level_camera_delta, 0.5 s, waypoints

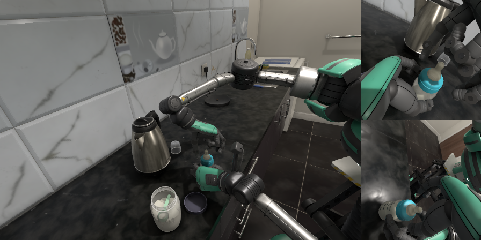R 54 408 504, 8 97 -24, 95 0 31, 64, tips 15 8 125, 24 87 125, 6 86 126, -10 40 66, -21 39 59. L 46 476 500, 10 53 84, 99 -1 -11, 45, tips 16 -15 124, 24 -76 125, 6 -74 126, -10 -43 56, -22 -42 51. Camera 1390, -5 47 88, 99 11 0

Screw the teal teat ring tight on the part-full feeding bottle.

R498508498526467514501t500501500i500501500m500500500r500500500l499500500 L500499499500500500485t500483498i499508498m500508497r500501500l501500501
